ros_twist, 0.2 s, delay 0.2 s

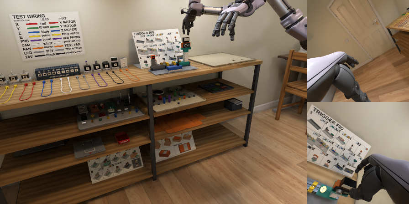R 683 -309 1102, 0 -5 -100, 41 -91 4, 29, tips 15 16 124, 23 76 125, 5 44 74, -11 40 66, -27 37 59. L 472 334 1141, 12 23 -97, -62 -74 -25, 96, tips 15 12 123, 26 -105 124, 5 -106 125, -16 -106 122, -40 -102 103. Base. Camera 552 1267 1236, 23 -89 -39, -97 -23 -5

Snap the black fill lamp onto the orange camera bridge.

right_twist: {linear: {x: -0.210, y: -0.068, z: 0.039}, angular: {x: 0.00, y: 0.00, z: 0.00}}
right_gripper: {position: 0.029}
right_thumb: {thumb_x: 0.000, thumb_y: 0.000, thumb_z: 0.000}
right_index: {index_x: 0.000, index_y: 0.000, index_z: 0.000}
right_middle: {middle_x: 0.000, middle_y: 0.000, middle_z: 0.000}
right_ring: {ring_x: 0.000, ring_y: 0.000, ring_z: 0.000}
right_little: {little_x: 0.000, little_y: 0.000, little_z: 0.000}
left_twist: {linear: {x: 0.000, y: 0.000, z: 0.000}, angular: {x: 0.00, y: 0.00, z: 0.00}}
left_gripper: {position: 0.096}
left_thumb: {thumb_x: 0.000, thumb_y: 0.000, thumb_z: 0.000}
left_index: {index_x: 0.000, index_y: 0.000, index_z: 0.000}
left_middle: {middle_x: 0.000, middle_y: 0.000, middle_z: 0.000}
left_ring: {ring_x: 0.000, ring_y: 0.000, ring_z: 0.000}
left_little: {little_x: 0.000, little_y: 0.000, little_z: 0.000}
cmd_vel: {linear: {x: 0.000, y: 0.000}, angular: {z: 0.00}}
